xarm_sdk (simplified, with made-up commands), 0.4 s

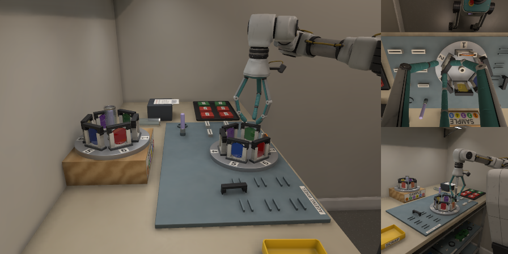R 453 -264 111, 0 0 -100, 47 88 0, 36, tips 0 -24 200, 21 12 199, -21 13 199. Base. Camera 679 570 414, -2 -93 -37, -100 2 0
arm.set_servo_cartesian([453.4, -263.5, 111.4, 179.9, 0.1, 151.9])
arm.set_gripper_position(175)
arm.move_thumb(0.0, -24.5, 199.6)
arm.move_index(21.1, 12.1, 199.2)
arm.move_middle(-21.0, 12.7, 199.5)
base.move(0.0, 0.0, 0.0)

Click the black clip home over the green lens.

arm.set_servo_cartesian([453.1, -263.3, 93.3, 179.9, 0.0, 151.9])
arm.move_thumb(0.0, -24.8, 199.5)
arm.move_index(21.2, 12.1, 199.2)
arm.move_middle(-21.1, 12.6, 199.4)
base.move(0.1, 0.0, 0.0)
